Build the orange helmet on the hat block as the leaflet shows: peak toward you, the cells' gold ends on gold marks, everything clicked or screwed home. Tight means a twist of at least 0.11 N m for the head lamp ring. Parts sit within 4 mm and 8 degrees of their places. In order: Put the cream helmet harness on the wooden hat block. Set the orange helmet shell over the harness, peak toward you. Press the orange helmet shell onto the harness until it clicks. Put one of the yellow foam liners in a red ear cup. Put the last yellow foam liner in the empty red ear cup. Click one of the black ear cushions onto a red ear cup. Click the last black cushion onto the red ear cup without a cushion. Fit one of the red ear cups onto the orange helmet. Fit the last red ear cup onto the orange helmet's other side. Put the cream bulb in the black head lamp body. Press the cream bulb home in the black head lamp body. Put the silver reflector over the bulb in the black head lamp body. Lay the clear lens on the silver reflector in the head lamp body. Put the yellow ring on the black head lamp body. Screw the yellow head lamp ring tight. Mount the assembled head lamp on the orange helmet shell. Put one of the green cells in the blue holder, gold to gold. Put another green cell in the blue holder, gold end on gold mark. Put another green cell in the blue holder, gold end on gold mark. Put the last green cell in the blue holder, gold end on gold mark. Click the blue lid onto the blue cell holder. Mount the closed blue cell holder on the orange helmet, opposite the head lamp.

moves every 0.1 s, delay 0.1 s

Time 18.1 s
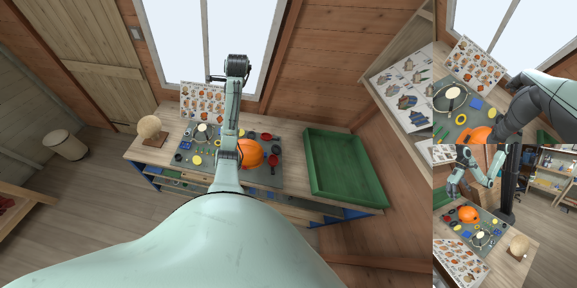C554 R518619403500600500519500598115t519487648i527625649m505626650r484626645e511632323 E510554

hold
Rm500498500
Ri497500500m500477498r500488501
Ri495500500m501448482r500451492
Ri493500499m502435455r502430465
Rm502453450r503440438
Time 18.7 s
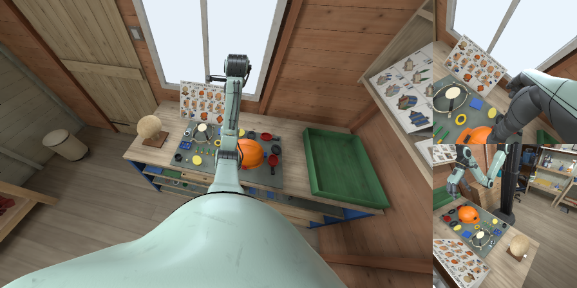C554 R518619403500600500519500598099t519487648i524624649m506586640r483593643e511632323 E510554

Rm502479464r504472444
Rm501495485r501494469
Rm500498492
Ri500501500m500500494
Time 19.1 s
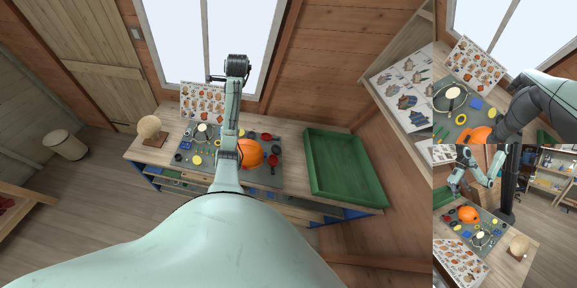C554 R518619403500600500519500598081t520487647i520621650m508552595r487549581e511632323 E510554

R503503498t500503501i500497500
R507507495t500507501i500494500
R514514490500502500500t500510501i500491500
R522523485500505500500t500511500i500490500
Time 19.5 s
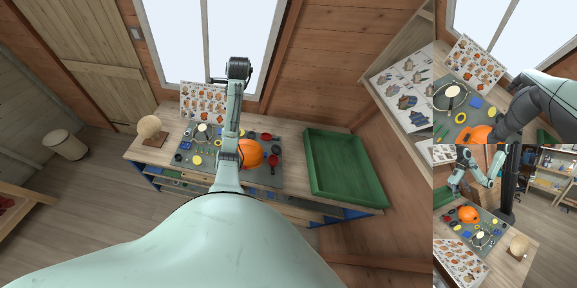C554 R520621401500600500519500598073t520492649i520616650m508552590r486548580e512633322 E510554

R528530481500509500500t500510500i500495500
R532534478500515500500t500505500i500495500
R533535477500521500500t500505500
R533534478500526500500t500505500i500495500r500500499
